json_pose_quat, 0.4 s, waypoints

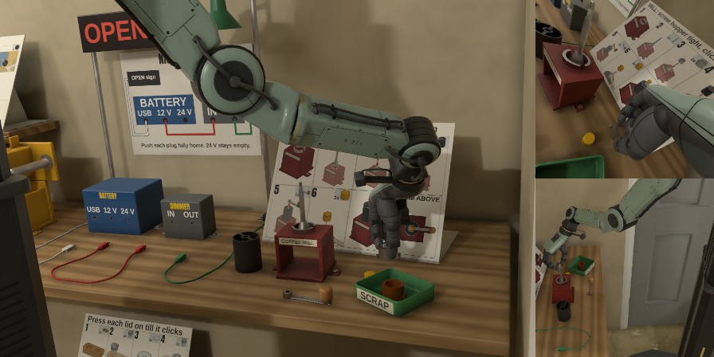R 595 -214 58, 0 0 -100, 72 69 0, 29, tips 20 31 148, 31 78 150, 8 79 149, -14 49 72. Camera -367 -731 494, 74 63 -25, 63 -77 -8
{"arm": {"position": [0.595, -0.214, 0.058], "rotation": [0.000, -0.393, -0.920, 0.000], "gripper": 0.029, "thumb": [0.020, 0.031, 0.148], "index": [0.031, 0.078, 0.150], "middle": [0.008, 0.079, 0.149], "ring": [-0.014, 0.049, 0.072]}}

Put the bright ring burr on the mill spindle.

{"arm": {"position": [0.588, -0.201, 0.111], "rotation": [-0.001, -0.420, -0.907, 0.000], "gripper": 0.014, "thumb": [0.023, 0.069, 0.133], "index": [0.028, 0.058, 0.143], "middle": [0.007, 0.060, 0.141], "ring": [-0.014, 0.051, 0.068]}}
